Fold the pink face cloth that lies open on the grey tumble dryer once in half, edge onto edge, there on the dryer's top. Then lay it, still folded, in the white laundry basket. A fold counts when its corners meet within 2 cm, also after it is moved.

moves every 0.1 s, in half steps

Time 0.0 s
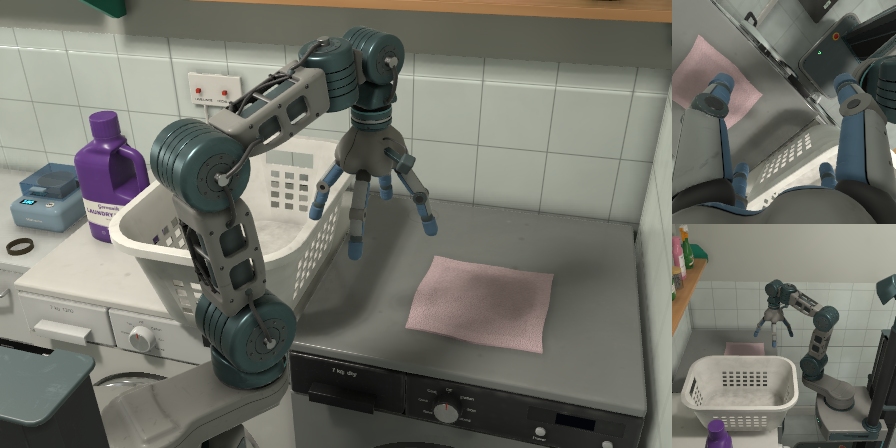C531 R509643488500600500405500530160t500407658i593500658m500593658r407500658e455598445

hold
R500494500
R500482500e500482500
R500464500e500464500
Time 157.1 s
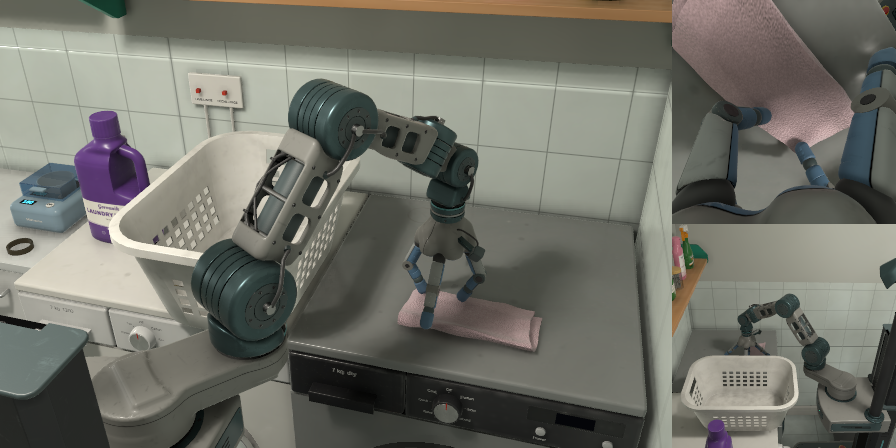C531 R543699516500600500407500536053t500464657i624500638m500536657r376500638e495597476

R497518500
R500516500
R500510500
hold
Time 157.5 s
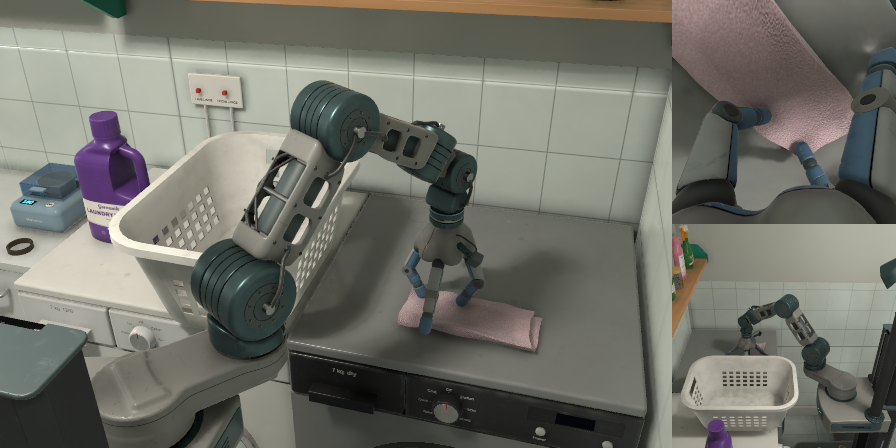C531 R543702516500600500407500536052t500464657i624500638m500536657r376500638e496598477

hold
Rt500505500m500496500
hold
hold
Rt500505500m500496500
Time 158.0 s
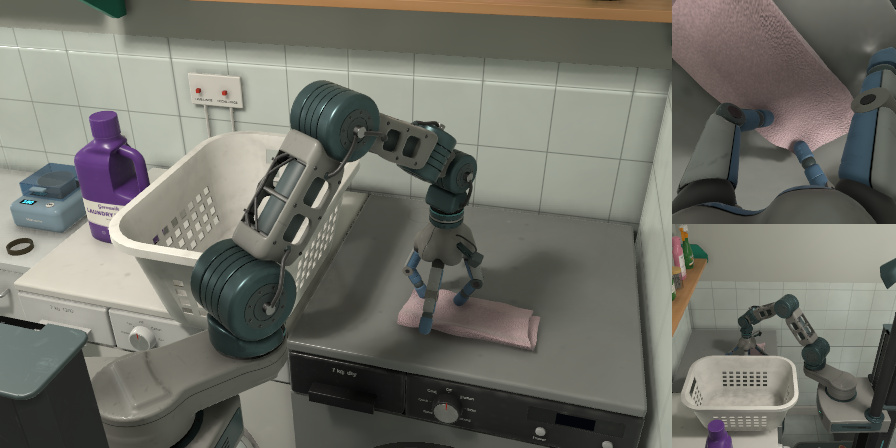C531 R543702516500600500407500536045t500469657i624500638m500533657r376500638e496598477

Rm500496500
Rt500505500
Rt500505500m500496500
Rt500505500
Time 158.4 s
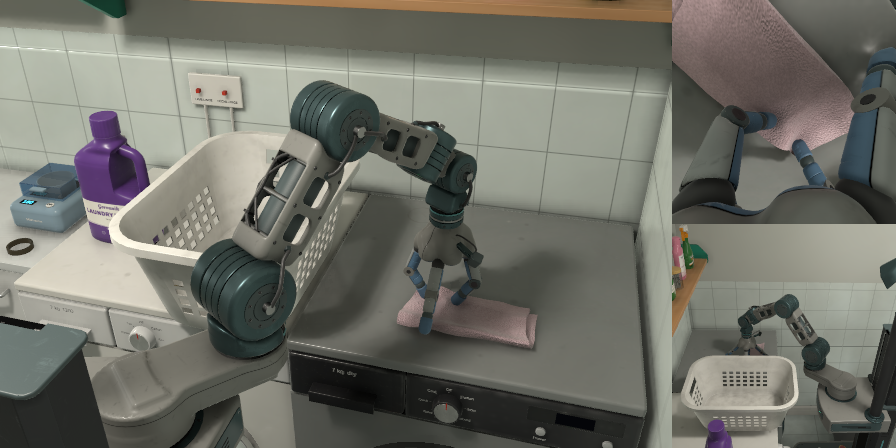C531 R543702516500600500407500536035t500475657i624500638m500529657r376500638e496598477

Rt500505500m500496500
Rt500505500
Rt500505500m500496500
Rt500505500m500496500
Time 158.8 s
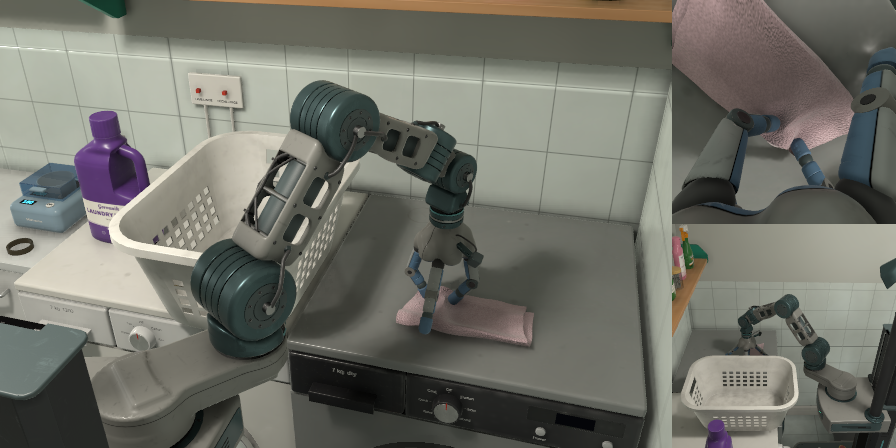C531 R543702516500600500407500536027t500480657i624500638m500526657r376500638e496598477

Rt500505500m500501500
Rt500505500
Rt500505500
Rt500505500
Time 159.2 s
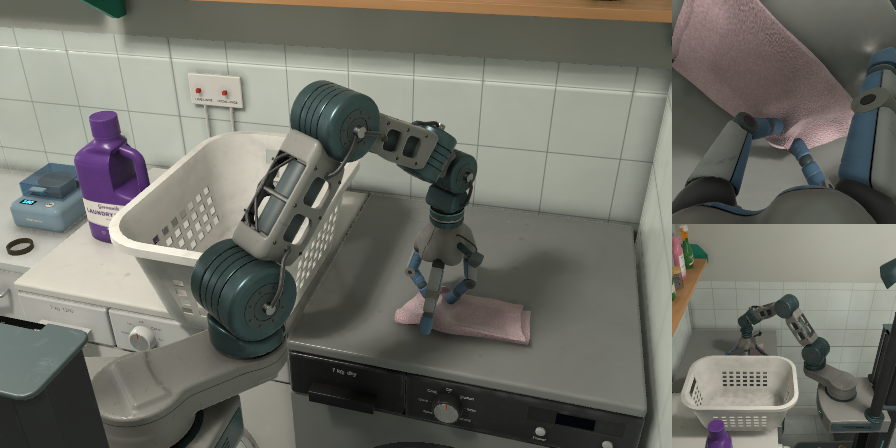C531 R543702516500600500407500536021t500486657i624500638m500526657r376500638e496598477

Rt500505500
Rt500505500
Rt500505500
Rt500505500m500502501
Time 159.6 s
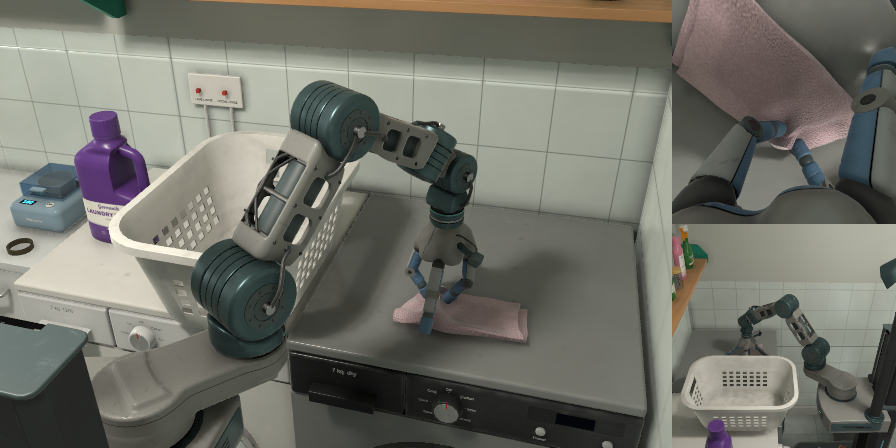C531 R543702516500600500407500536017t500491658i624500638m500527657r376500638e496598477

Rt500505500
Rt500506500
Rt500503498m500496499
Rt500508495i498500502m500487495r503500502
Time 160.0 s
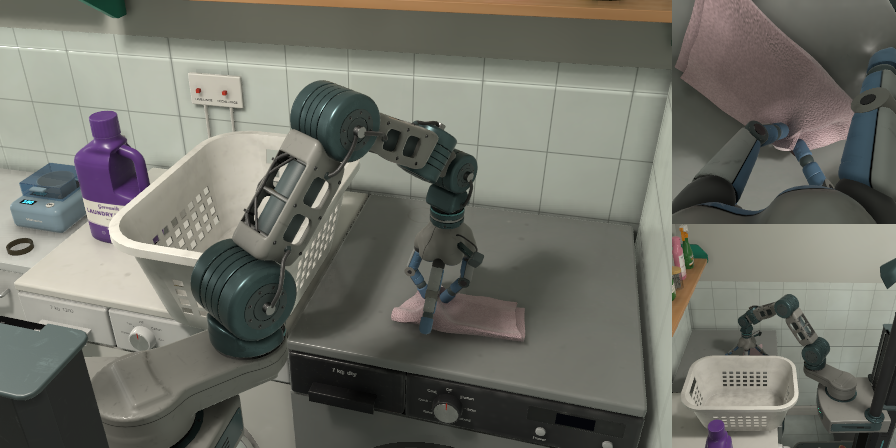C531 R543701516500600500407500536014t500495658i624500638m500528657r376500638e496598477

Rt500512492i494500505m500478491r506500505
Rt500513492i493500506m500477490r507500506
Ri493500506m500480491r507500505
Ri493500505r507500505
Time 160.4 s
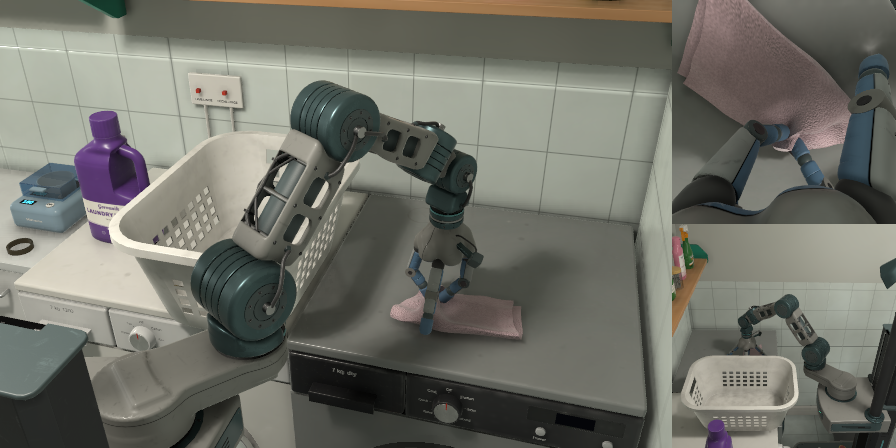C531 R543702516500600500407500536007t500497656i617500645m500523656r384500644e496598477

Ri493500505r507500505
Ri493500505r507500505
Ri493500505r507500505
R500500500i493500505r507500504
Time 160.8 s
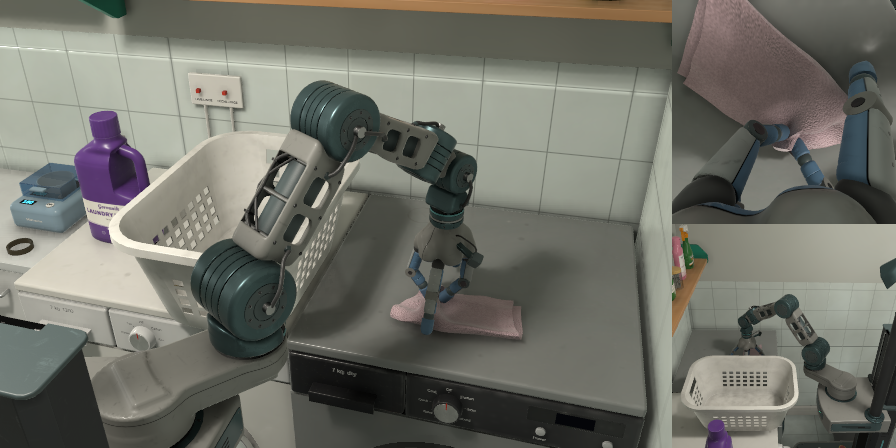C531 R543702516500600500407500536007t500497656i608500651m500523656r392500650e496598477

R504482499i495500503r507500504
R508464497i499500500r508500504
R509452496i502500499r507500504
R509448496i499500500r506500503
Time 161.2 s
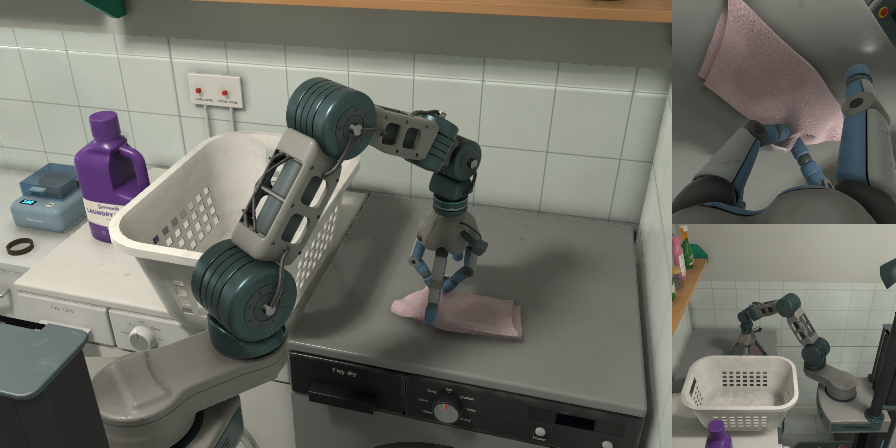C531 R544694516500600500407500536007t500497656i607500652m500523656r400500655e495596475

R509452496i497500502
R508460497i499500501
R504476499i498500501
Ri500500499
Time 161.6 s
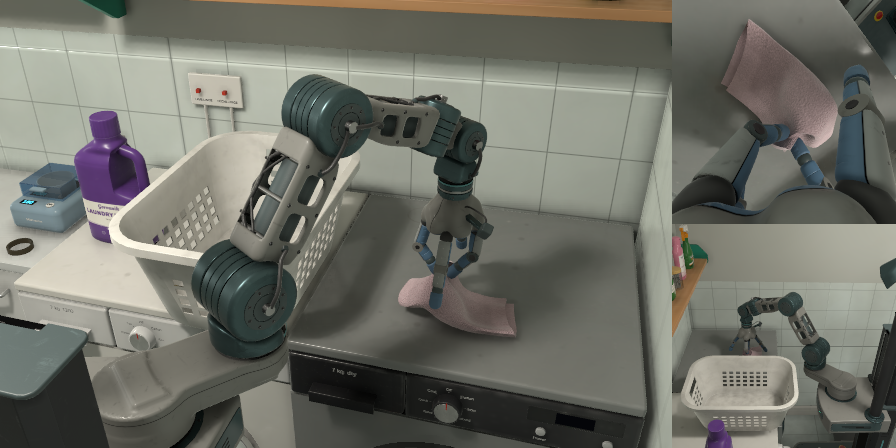C531 R545687515500600500407500536007t500497656i604500653m500523656r402500656e494594473

Ri502500499
Ri499500500
Ri497500502
Ri499500500
Ri498500501
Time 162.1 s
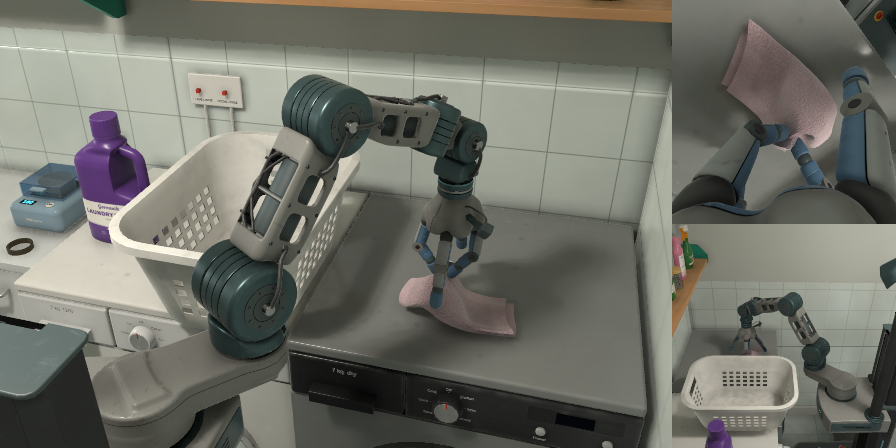C531 R545687515500600500407500536007t500497656i603500654m500523656r402500656e494594473

hold
Ri497500501
hold
R502496499i498500501
R505472497503500498500i497500501
R511444495505500494500
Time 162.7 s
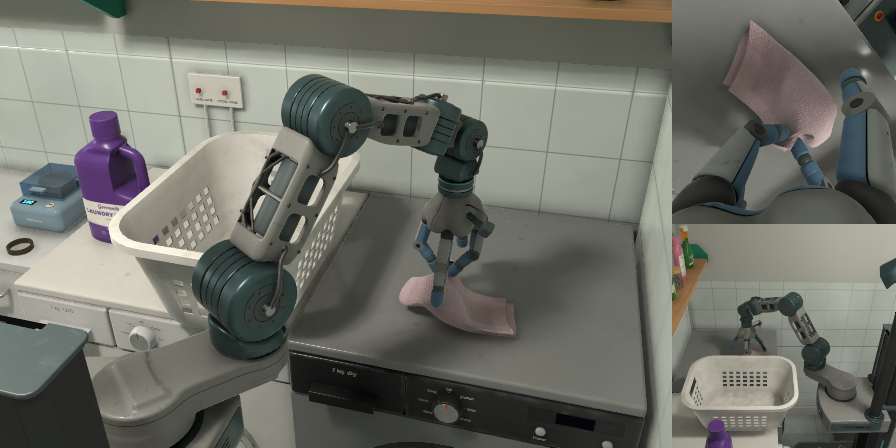C531 R546685515501600501407500536007t500497656i599500655m500523656r402500656e493593472

R516418491508500490500
R520402491508500487500
R522394490510500483500
R522392490513502481500
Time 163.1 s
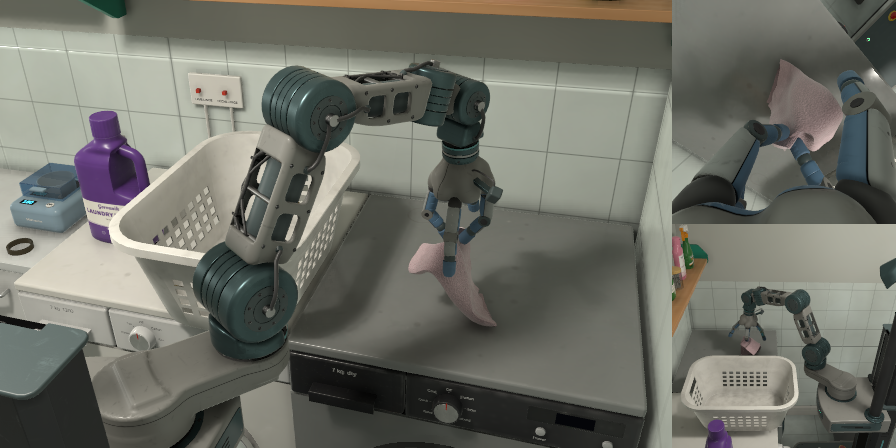C531 R550665514511599508407507536006t500497656i597500656m500523656r402500656e487588466

R518392490517508479500
R511392492519514479500
R502390496521516481500
R496390498522518482500e460486464
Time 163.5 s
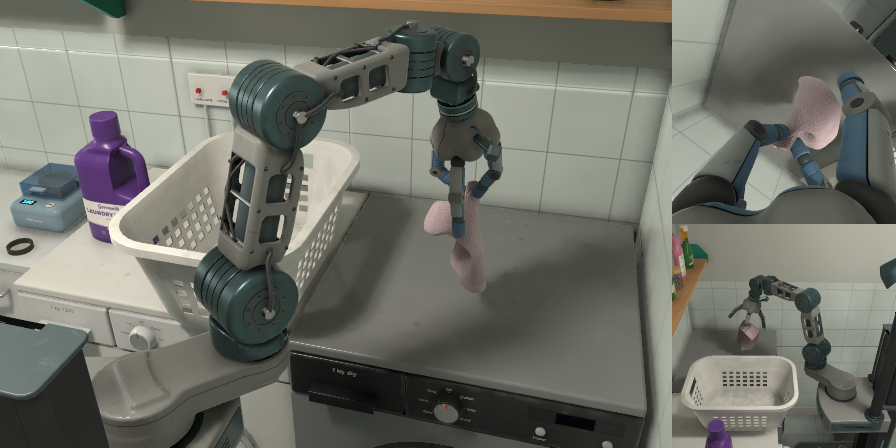C531 R553641512527594520412515546006t500497656i597500656m500523656r402500656e478584457

R487392502523518484500e459488465
R476394504524518486500e457492469
R465396510524516488500e459494473
R456400514524516493500e464496476
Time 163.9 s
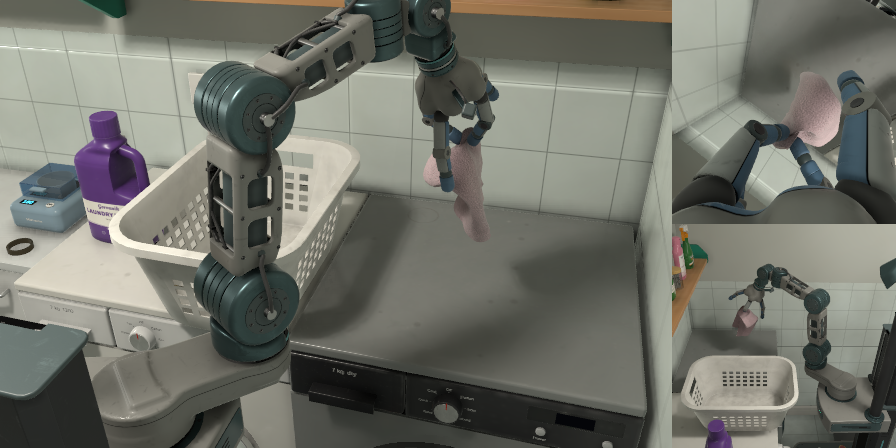C531 R549618514540586531421515559006t500497656i597500656m500523656r402500656e468582450

R448404517525514497500e469498480
R439410518524514500500e475500481
R428424523523512506500e479500481
R416438527525510512500
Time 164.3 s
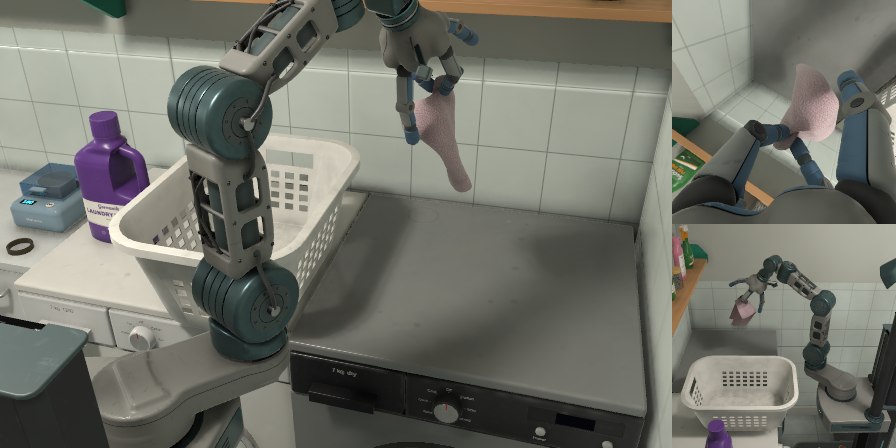C531 R536599518544580542428503569006t500498656i597500656m500523656r402500656e462581446

R406458529524510517500
R398476532522510521500
R395490535522508524500
R395498535521506527500
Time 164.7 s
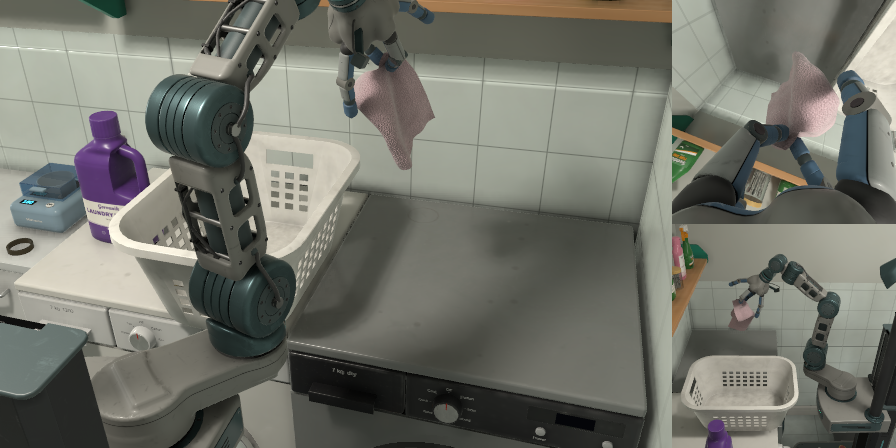C531 R514592525536577552434481573006t500498656i597500656m500523656r402500656e457582441

R395500532519506531500
R395500535516506533500
R394502537512506535500
R395502535511506536500
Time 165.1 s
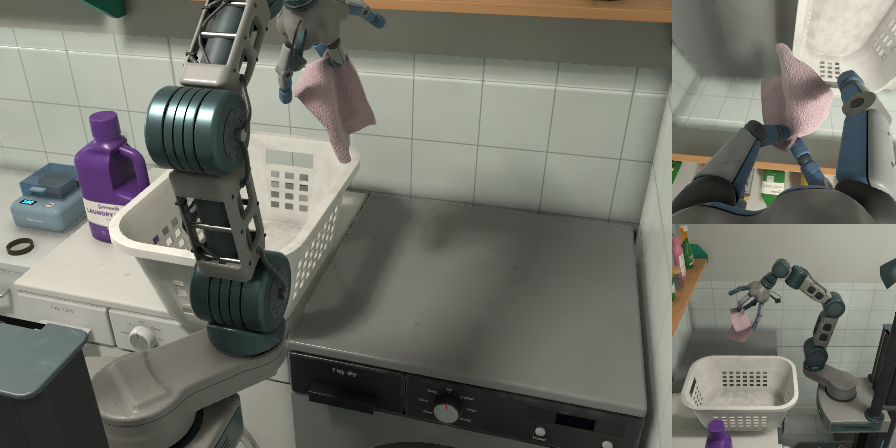C531 R492592532521577560445458573005t500498655i597500656m500523656r402500656e459583436

R394500533509506538500
R392500534506504537500
R392502534504504537500
R395508527500506534500
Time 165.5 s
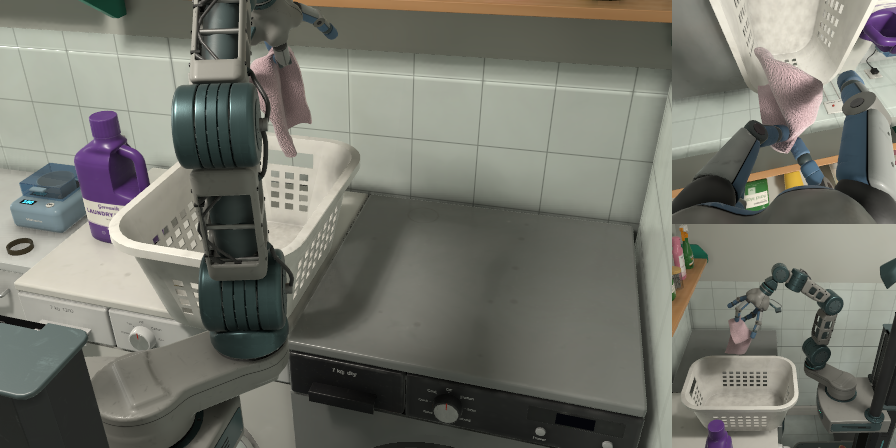C531 R472593538506577563460444572005t500499655i597500656m500523656r402500656e464582438

R399522512496506532500
R406540495493506529500
R429558469490506524500
R448570451488504518500
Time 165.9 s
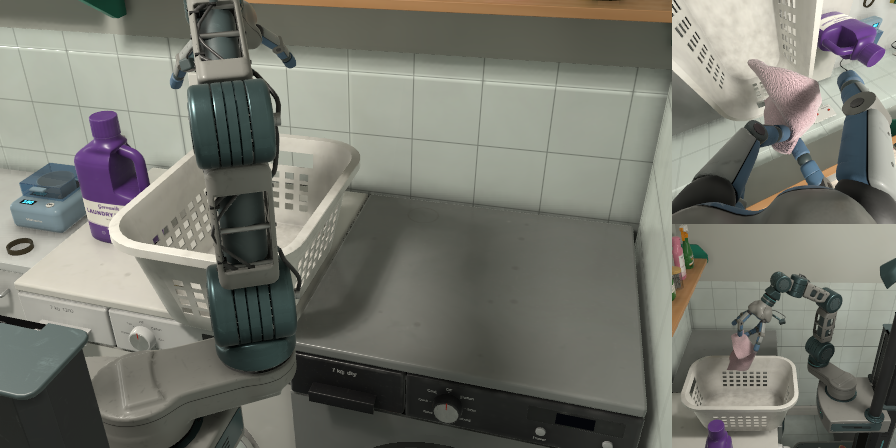C531 R453599540493579561477439576005t500499655i597500656m500523656r403500656e468581436

R463576443486502512500
R472578439485498506500
R478580440482496503500
R479580442480498502500
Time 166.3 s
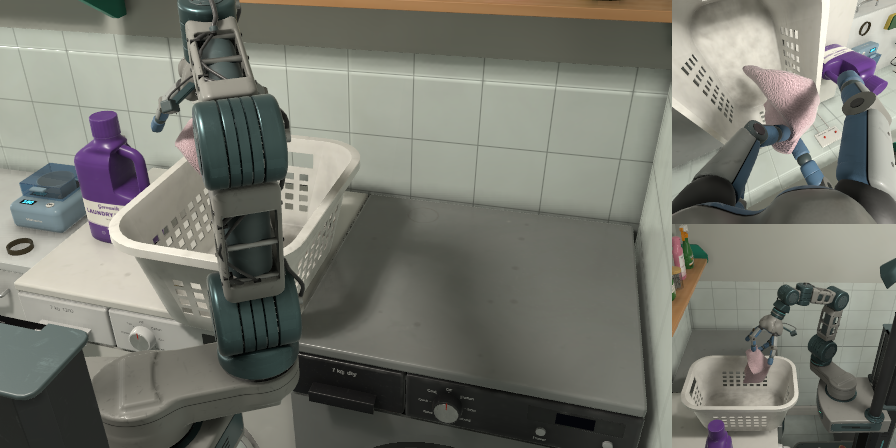C531 R445618526488585551482447583005t500498656i597500656m500523656r403500656e471582426

R480578441478498500500t500511493e505498472
R480578441478498500500
R481580442478498500500
R485580457483498500500
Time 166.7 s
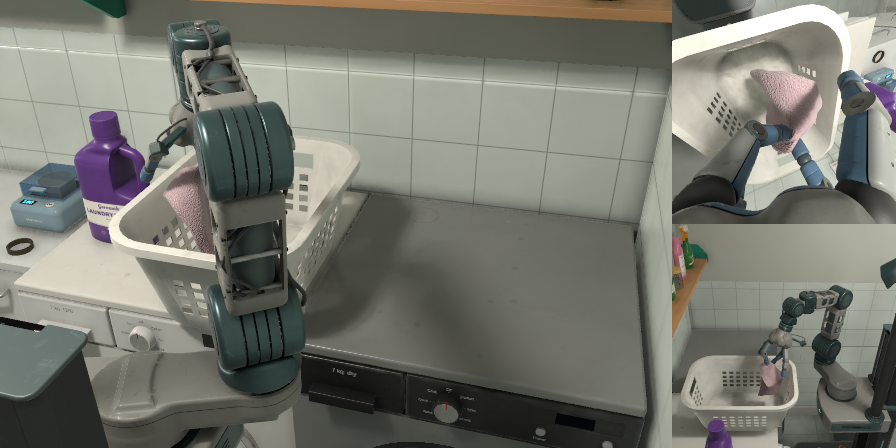C531 R441635513487592538481460590005t500498656i597500656m500522656r403500656e473582421

R493578483486500498500
R503572508490500497500
R510566535492500496500
R514558548495500496500
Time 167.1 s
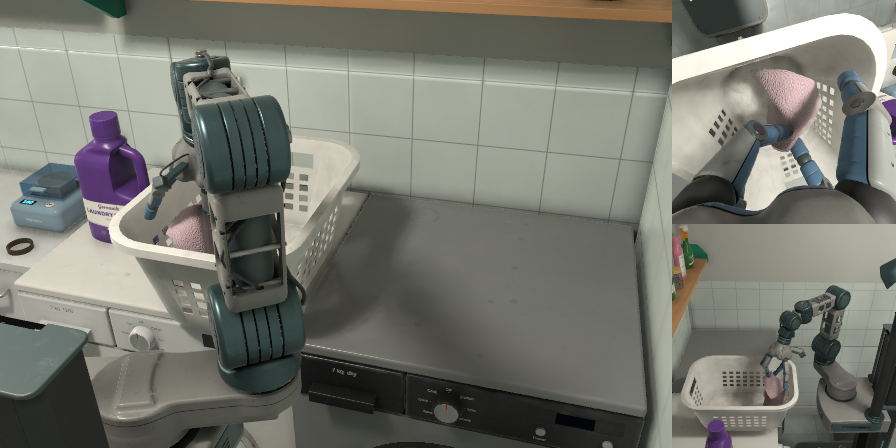C531 R441651513489595530480468593005t500498656i597500656m500522655r403500656e471582426

R518554553499500496500
R518552553
R517552556502502496500
R519550558
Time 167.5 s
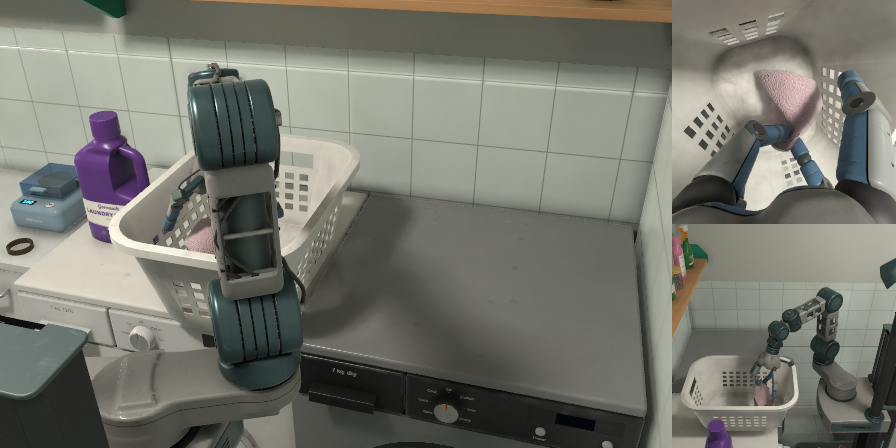C531 R444661523491595530480469593005t500498656i597500656m500522655r403500656e467581438

R517548559502500496500
R520542559505500497500
R519538562
R520536564503502498500
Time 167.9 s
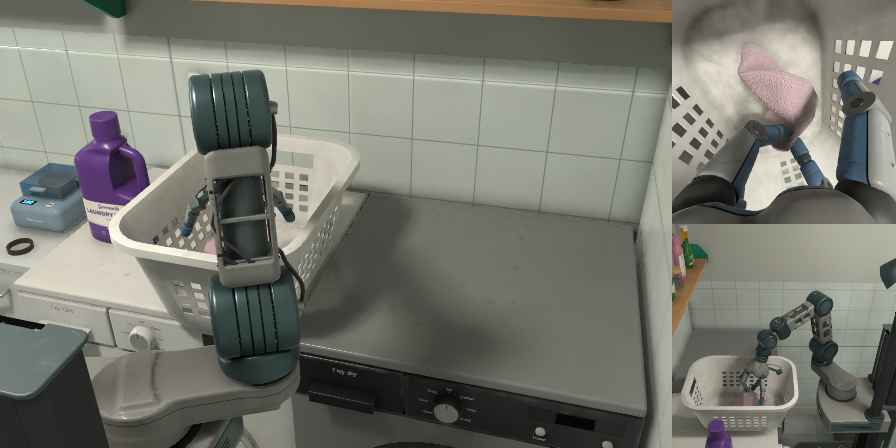C531 R448673538493595531479468593005t500498656i597500656m500522655r403500656e465583452

R520534564503502498500
R519532562505500497500
R520530559
R519532555503502498500
